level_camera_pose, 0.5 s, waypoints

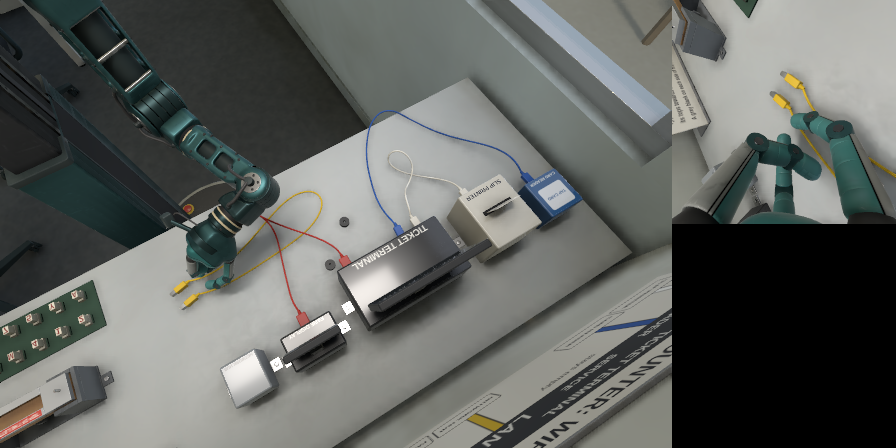R -315 733 176, -44 79 -42, 58 61 54, 27, tips 0 29 107, 16 9 152, -16 9 153. Base. Camera 798, -4 93 37, 100 5 0
R421683294456579458558561554027t500500500i500500500m500500500 B500500500

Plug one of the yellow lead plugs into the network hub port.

R414696288455579458558562554027t500500499
